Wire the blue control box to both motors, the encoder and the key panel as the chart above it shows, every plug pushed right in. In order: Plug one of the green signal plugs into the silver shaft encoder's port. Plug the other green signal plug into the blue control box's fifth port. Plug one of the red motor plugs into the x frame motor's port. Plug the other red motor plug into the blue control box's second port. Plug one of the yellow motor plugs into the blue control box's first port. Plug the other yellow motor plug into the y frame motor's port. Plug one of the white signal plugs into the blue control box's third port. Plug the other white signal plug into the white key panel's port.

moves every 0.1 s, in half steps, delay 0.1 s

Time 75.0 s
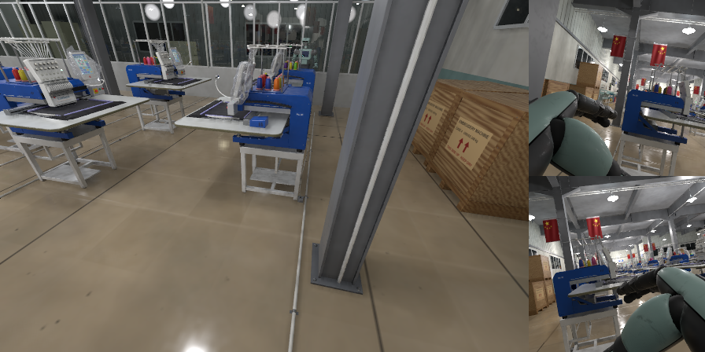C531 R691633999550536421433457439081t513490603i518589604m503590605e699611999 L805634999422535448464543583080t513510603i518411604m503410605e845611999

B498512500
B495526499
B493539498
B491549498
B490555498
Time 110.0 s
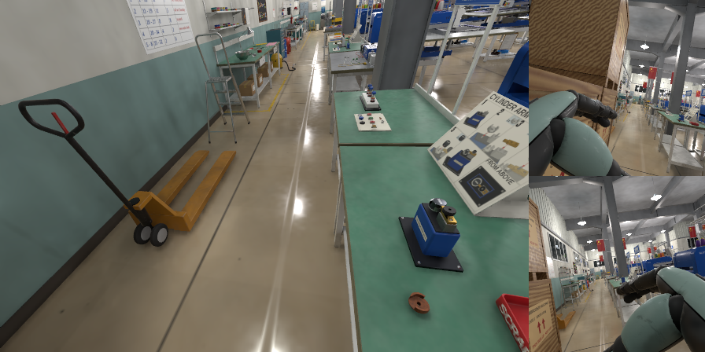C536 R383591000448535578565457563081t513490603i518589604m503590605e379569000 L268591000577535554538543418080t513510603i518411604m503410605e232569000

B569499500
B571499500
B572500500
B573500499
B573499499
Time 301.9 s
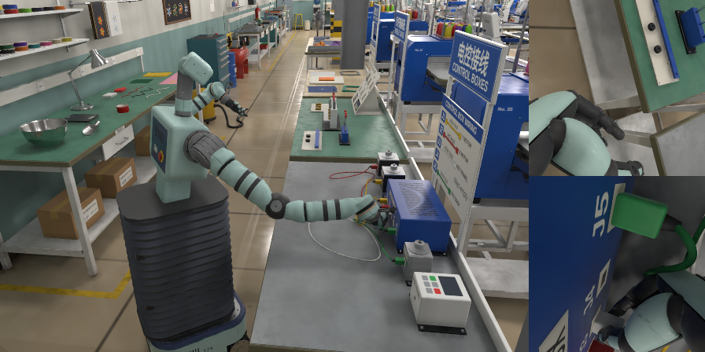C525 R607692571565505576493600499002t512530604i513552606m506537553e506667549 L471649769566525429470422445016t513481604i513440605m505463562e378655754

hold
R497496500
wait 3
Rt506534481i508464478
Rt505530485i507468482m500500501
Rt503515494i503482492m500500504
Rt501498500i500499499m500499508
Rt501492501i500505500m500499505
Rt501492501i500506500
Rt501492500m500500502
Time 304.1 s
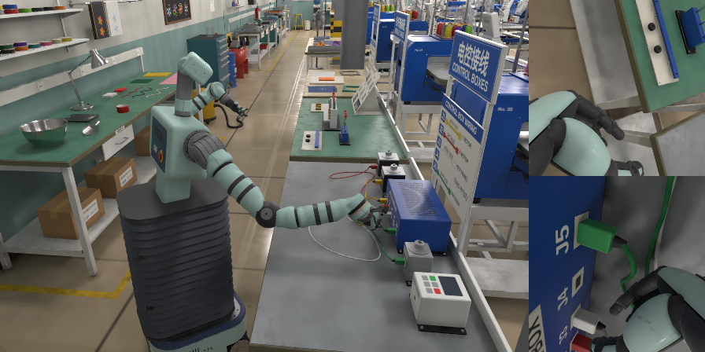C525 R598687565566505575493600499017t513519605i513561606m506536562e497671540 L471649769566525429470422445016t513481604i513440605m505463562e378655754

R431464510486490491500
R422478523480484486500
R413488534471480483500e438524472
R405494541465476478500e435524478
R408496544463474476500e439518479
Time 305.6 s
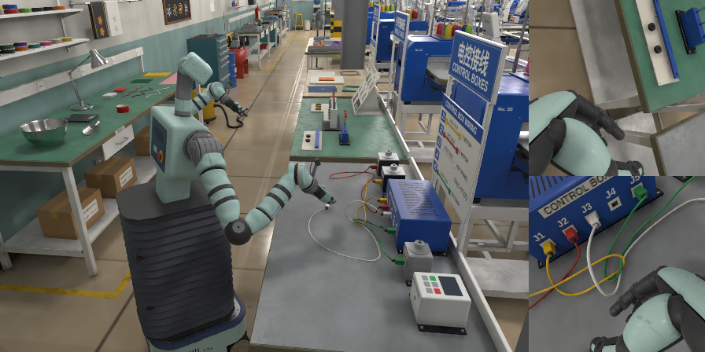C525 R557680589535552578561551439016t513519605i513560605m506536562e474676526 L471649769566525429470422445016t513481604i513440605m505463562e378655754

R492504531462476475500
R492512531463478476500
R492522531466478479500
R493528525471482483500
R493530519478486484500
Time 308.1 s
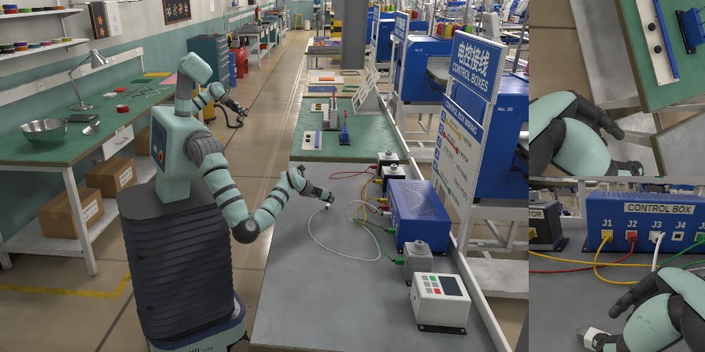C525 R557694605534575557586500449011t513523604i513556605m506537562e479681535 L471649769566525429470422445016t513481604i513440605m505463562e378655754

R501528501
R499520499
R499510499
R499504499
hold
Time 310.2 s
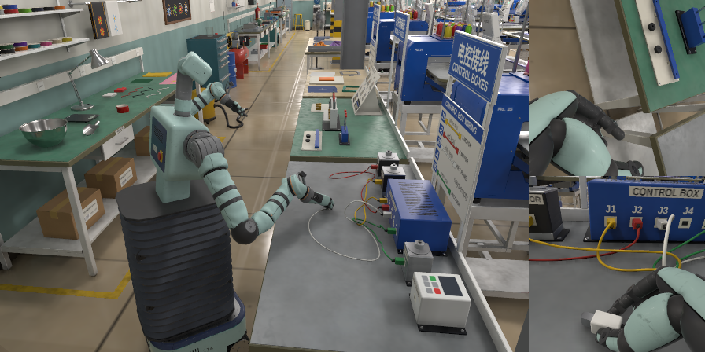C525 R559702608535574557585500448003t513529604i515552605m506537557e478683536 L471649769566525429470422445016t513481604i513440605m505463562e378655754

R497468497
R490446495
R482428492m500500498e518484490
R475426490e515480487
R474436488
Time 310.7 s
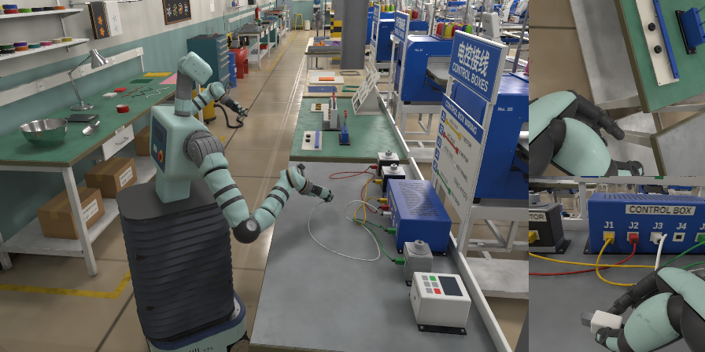C525 R558693607535574557585500448003t513529604i515552605m506537554e480681535 L471649769566525429470422445016t513481604i513440605m505463562e378655754

R478456490
R483480493
hold
R497496497t503516494i501484494m500501500
hold
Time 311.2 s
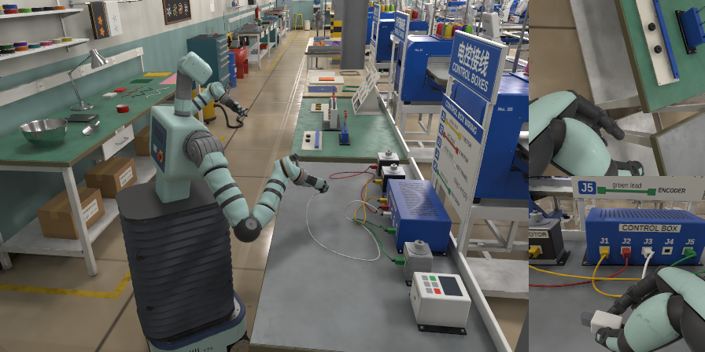C525 R552682605535574557585500448003t513529604i515552605m506537553e481679533 L471649769566525429470422445016t513481604i513440605m505463562e378655754

hold
hold
B496495496
B489484487
B480472478
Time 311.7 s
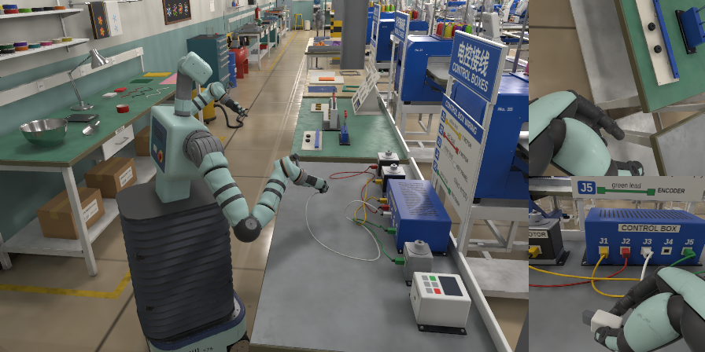C525 R552681604535574557585500447004t514529604i513552605m506538553e480679532 L472649769566525429470422445016t513481604i513440605m505463562e378655753

B475466473
B476467474
B482475480
B491487490
B496489492
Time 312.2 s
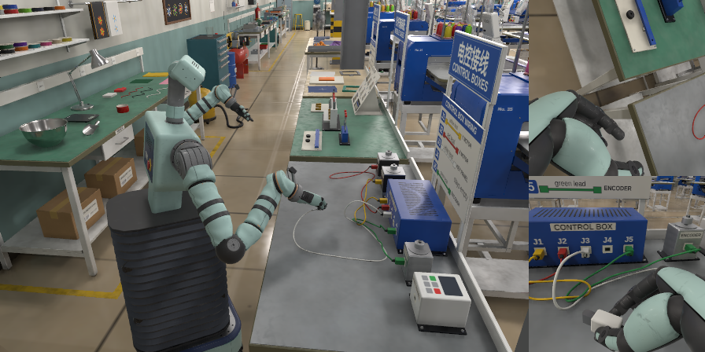C525 R546682569540573555580501440004t514529604i513552605m506538553e468679507 L480647740559526424465422447016t513481604i513440605m505463562e386655736

B495478486
B492465478
B490458474
B490460476
B493472483
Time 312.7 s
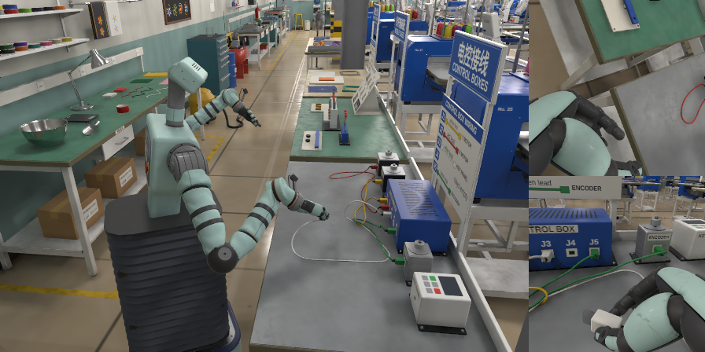C525 R546681553543575551577500436004t514529604i513552605m506538553e463678487 L489650728555524420463421450016t513481604i513440605m505463562e396655723

B498487491
B501488493
B503475487
Rt500516494 B505462479
B505455476
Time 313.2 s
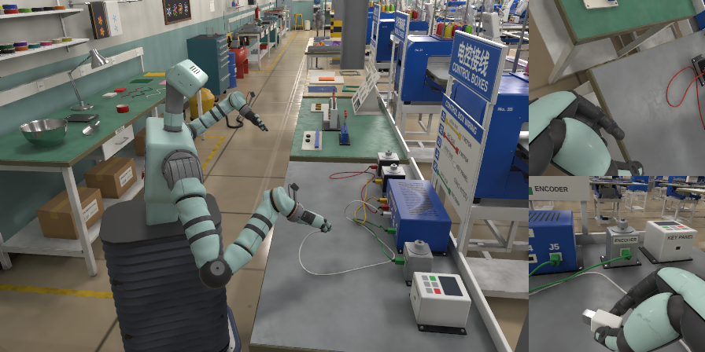C525 R545680532546575548573499432004t514529604i513552605m506538553e461679473 L499651709550523417460421454016t513481604i513440605m505463562e405655710

B504456477
R496496501 B504467482
B502484491
hold
hold
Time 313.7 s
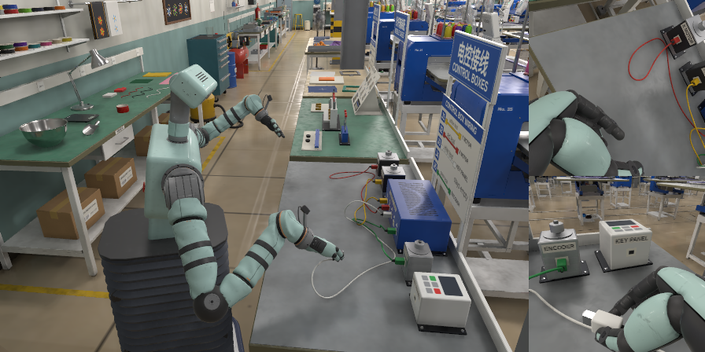C525 R549683499549574546568501427003t514529604i513552605m506538553e460679451 L516648678544526414457422454016t513481604i513440605m505463562e421655692

hold
hold
hold
hold
hold
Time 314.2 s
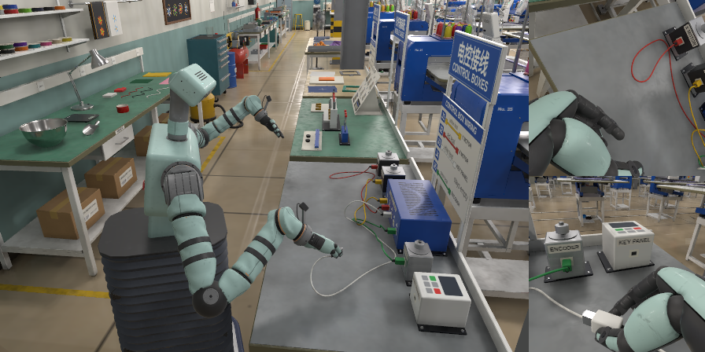C525 R548682501549574546568500427003t514529604i513552605m506538553e460679451 L515649681544525414457422455016t513481604i513440605m505463562e421655692

hold
hold
hold
hold
hold
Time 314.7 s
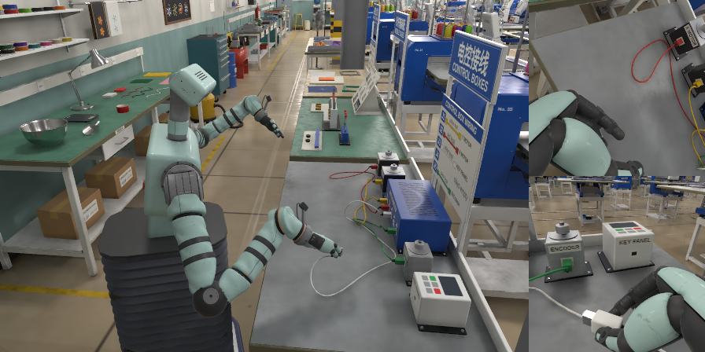C525 R548681501549574546568500427003t514529604i513552605m506538553e460679451 L515649681544525414457422455016t513481604i513440605m505463562e421655692

R500498494504502502500
R505498490511504504500
R513498481521510506500
R517498471529514509500
R521500466536518511500
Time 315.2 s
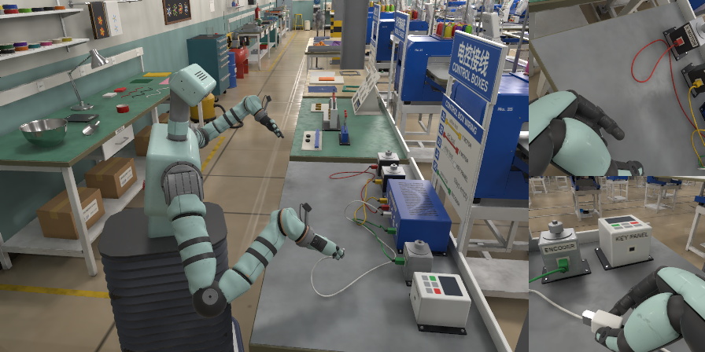C525 R549682500549572549566506425003t514529604i513552605m506538553e460679452 L515649681544525414457422455016t513481604i513440605m505463562e421655692

R524500463540520512500
R527500461543520513500
R525500459543520513500
R524500460543520513500
R525500462543522513500
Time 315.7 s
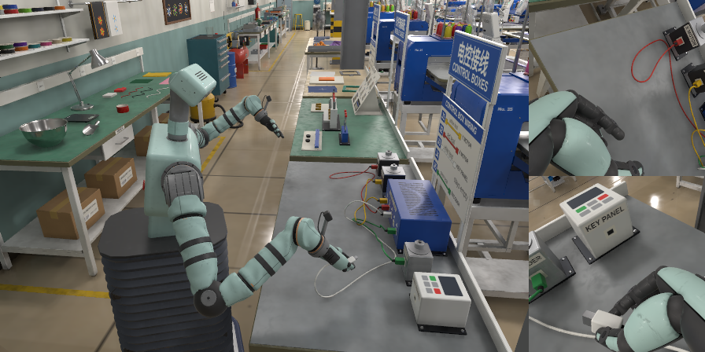C525 R557682490552555566548545425003t513529604i513552605m506538553e461680453 L515649681544525414457422455016t513481604i513440605m505463562e421655692

R525500462543522513500
R524502463543520513500
R524502463543520513500
R524502463543520513500
R524504463542520514500
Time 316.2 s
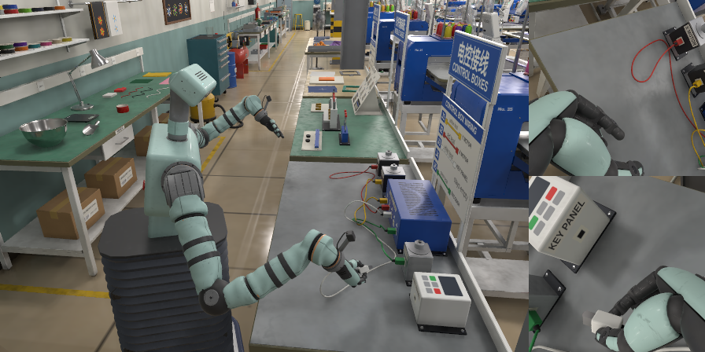C525 R564682481559535573529575441003t513529604i513552605m506538553e464680454 L515649681544525414457422455016t513481604i513440605m505463562e421655692

R526508463542522514500
R531516462543522513500
R536522463543520513500
R543530464540518512500
R546532467535518512500
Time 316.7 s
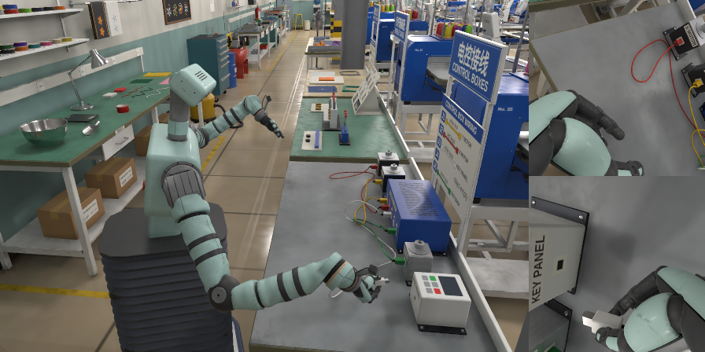C525 R572685471569513571509596474003t513529604i513552605m506538553e470678456 L515649681544525414457422455016t513481604i513440605m505463562e421655692

R541526474526514509500
R534518481517510504500
R520510490508506503500
R510504496t500515495i503483494
hold
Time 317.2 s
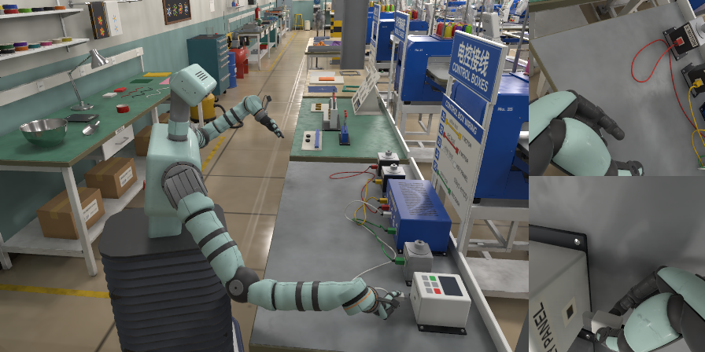C525 R584692463577501564499600500003t513529604i513552605m506538553e480675461 L515649681544525414457422455016t513481604i513440605m505463562e421655692

hold
hold
R506494498498502504500
R513492497499504508500
R509494498t503516494
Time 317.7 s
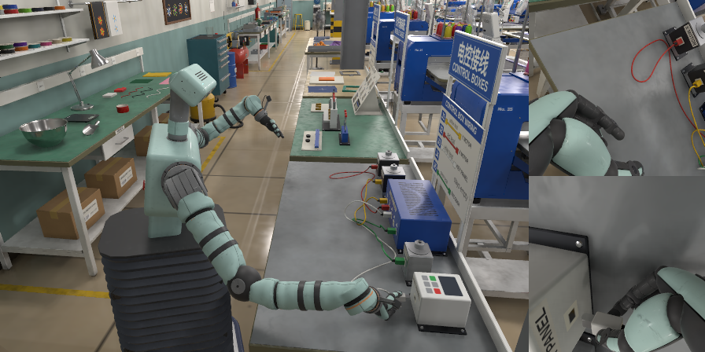C525 R586693463577502563497600500004t512528604i513551605m506538553e482674461 L515649681544525414457422455016t513481604i513440605m505463562e421655692

hold
hold
hold
R500498500
R503498500
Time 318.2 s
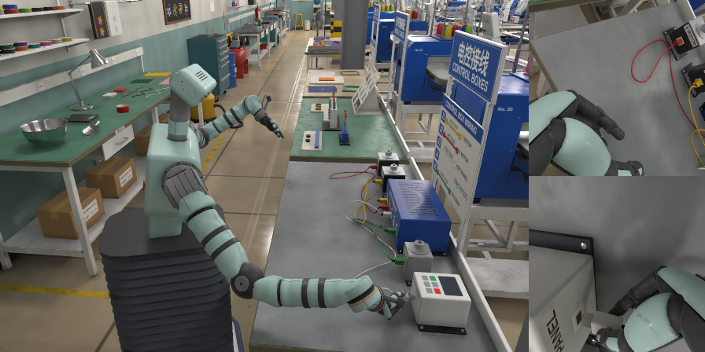C525 R587692463578504562494600500004t513529604i513551605m506538553e484673461 L515649681544525414457422455016t513481604i513440605m505463562e421655692

R504498499
R506496498
R507496499
R507496499
hold
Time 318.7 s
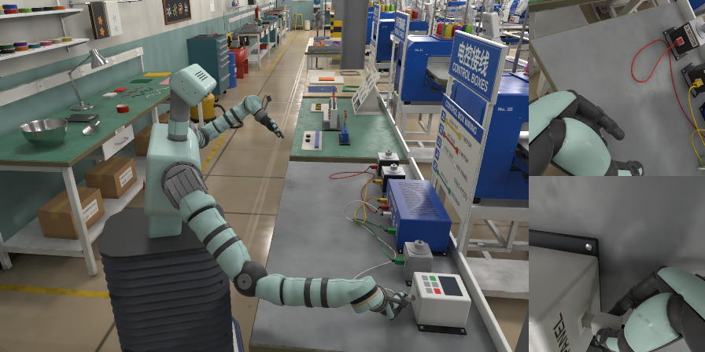C525 R589692463578504562494600500004t512529604i513551605m506538553e486671462 L515649681544525414457422455016t513481604i513440605m505463562e421655692

hold
hold
R504496499t505524489i505475488
R511496498t506532483i507468481
R514496498
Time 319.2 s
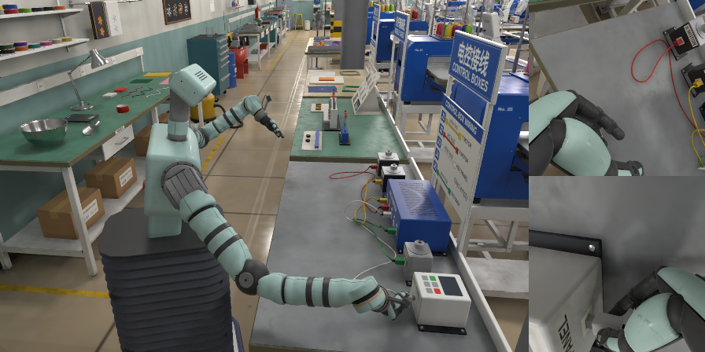C525 R590692462578505562494600500003t512529604i513551605m506538553e487671462 L515649681544525414457422455016t513481604i513440605m505463562e421655692

R514494498t506533482i507467480
R516494500t507532482
R517494498
R516496500
R514496501t508532482
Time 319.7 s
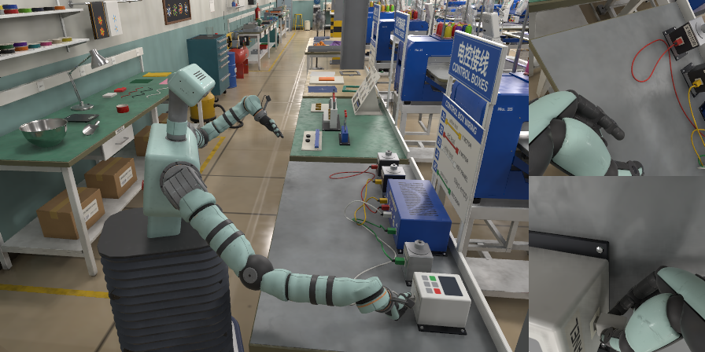C525 R592692462578505563494600500002t509531603i513552605m506538553e490668463 L514648681544525414456422455016t513481604i513440605m505463562e421655692

hold
hold
hold
R512494505
hold
hold
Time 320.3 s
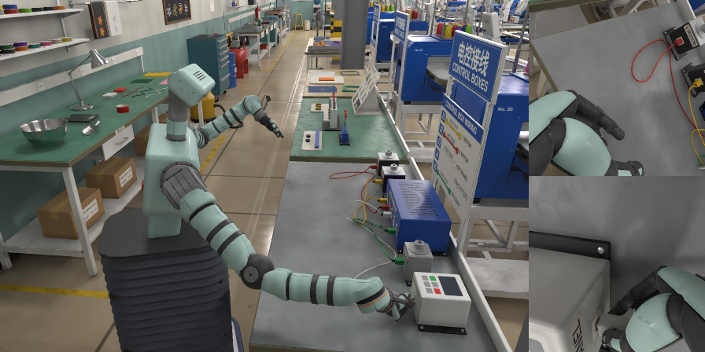C525 R592692462578505562494600500001t507531603i513552605m506538553e491668463 L514649681544525414456422455016t513481604i513440605m505463562e421655692

hold
R514494504
R517494504
hold
hold
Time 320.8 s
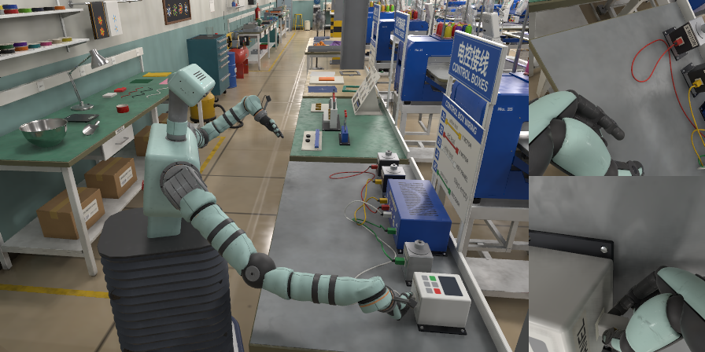C525 R593692462578505563494600500001t507531603i513552605m506538553e492667464 L514649681544525414456422455016t513481604i513440605m505463562e421655692

hold
R500496503
R493498504
R493498504
hold
hold
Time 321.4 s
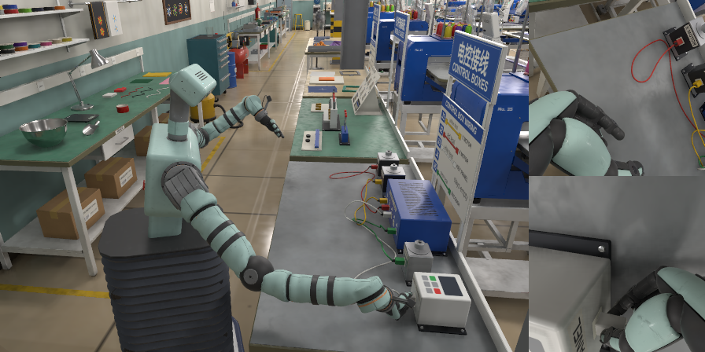C525 R592692462578505562494600500002t509531603i514552605m506538553e489669463 L515649681544525414457422455016t513481604i513440605m505463562e421655692

R497496500
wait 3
Rt505528486i505471485
Rt502513496i502487496
Rt500499500i500501500
hold
Rt500499500i499501500
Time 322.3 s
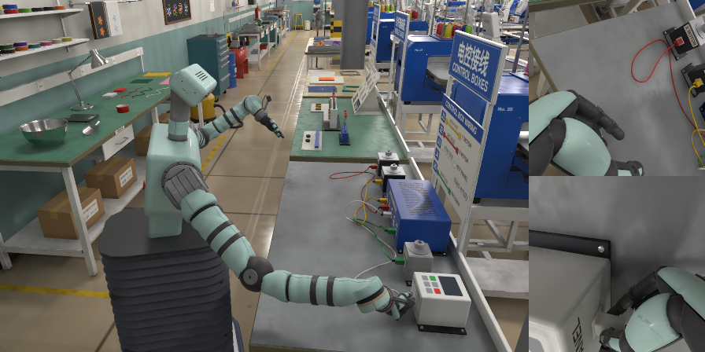C525 R592692462578505562494600500003t509530604i514553606m506538553e489669463 L515649681544525414457422455016t513481604i513440605m505463562e421655692

Rt500498500i500501500
Rt500497500i500503500
Rt500496499i500504499
Ri500502500m500500501
R497496500t502497501i499500500m500499504
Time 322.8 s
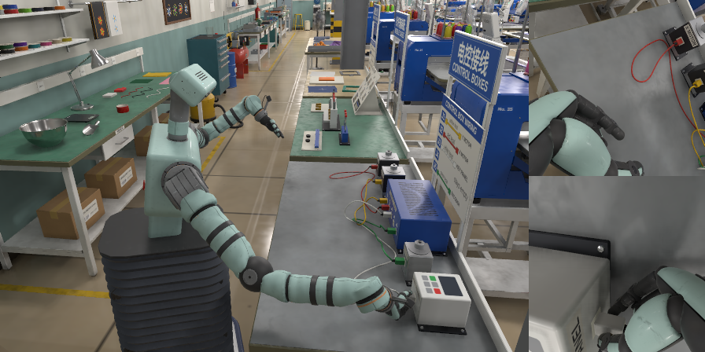C525 R592692462578505562494600500009t509526603i514557605m506538553e489669463 L515649681544525414457422455016t513481604i513440605m505463562e421655692

Rt503495501i500501500m500500505
R492496491t503490501i500507500m500500505
R486496478t502485501i500513500m499500505
R478490472
R471482473m500499503
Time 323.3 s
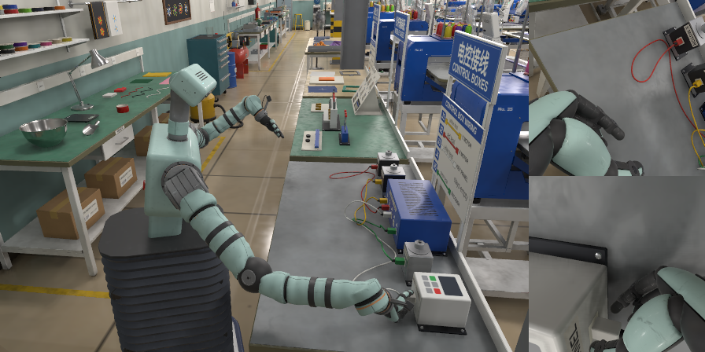C525 R590692459578504562494600500026t512513605i513566606m505537560e488669462 L515649681544525414457422455016t513481604i513440605m505463562e421655692

R461460486
R449436500
R437416507
R430408511
R433414511
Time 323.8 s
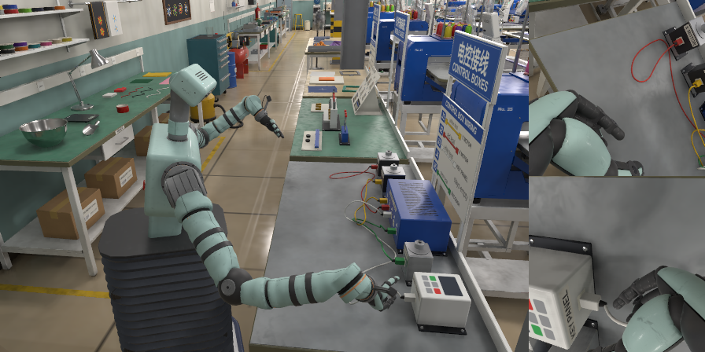C525 R577677457579505561494600499033t512508605i513570605m506537562e476670453 L515649681544525414457422455016t513481604i513440605m505463562e421655692

R444426509
R454438506e465468464
R461448505e460450455
R471462504e467448460
R481476503e480464475
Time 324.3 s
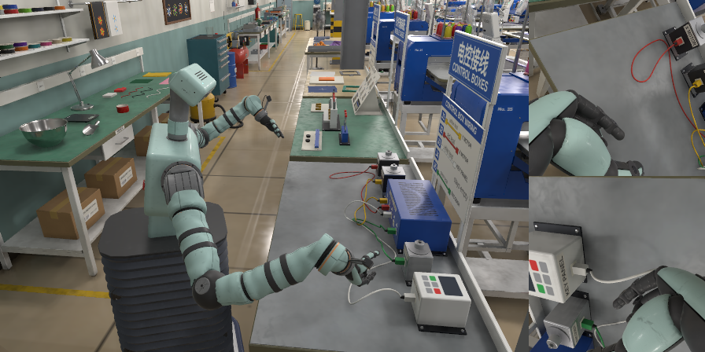C525 R565661459579505561494600499033t512508605i513570605m506537562e463662441 L515649681544525414457422455016t513481604i513440605m505463562e421655692

R490486501
hold
R499496501
hold
hold
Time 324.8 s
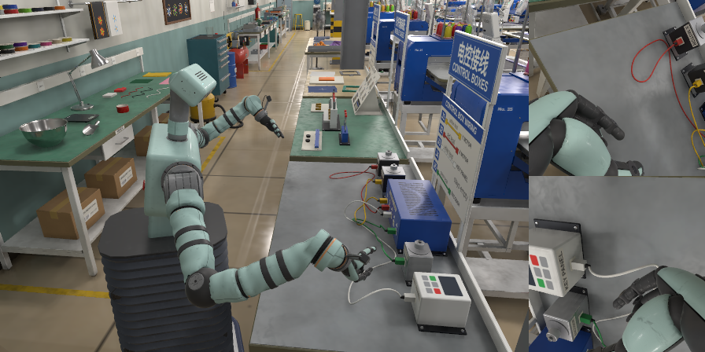C525 R563658460578505562494600500033t512508605i513570605m506537562e460658437 L515649681544525414457422455016t513481604i513440605m505463562e421655692

hold
hold
hold
R499496501
hold
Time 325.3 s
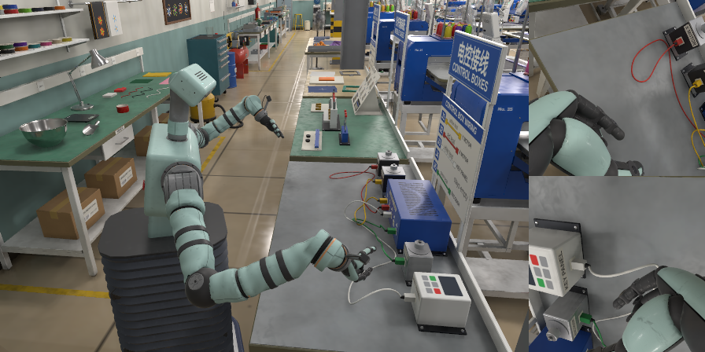C525 R562658460578505562494600500033t512508605i513570605m506537562e460658437 L515649681544525414457422455016t513481604i513440605m505463562e421655692

hold
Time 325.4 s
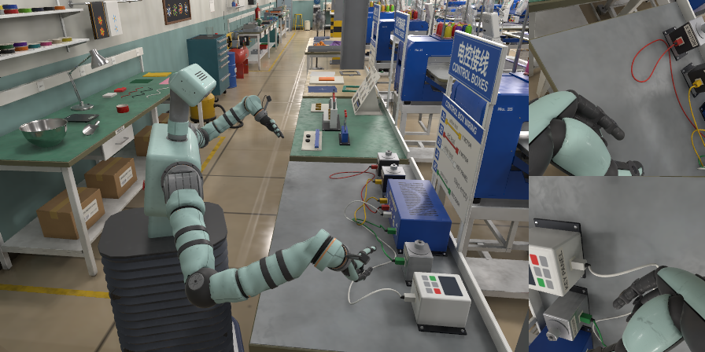C525 R563658460578505562494600500033t512508605i513570605m506537562e460658437 L515649681544525414457422455016t513481604i513440605m505463562e421655692

R497498500
done
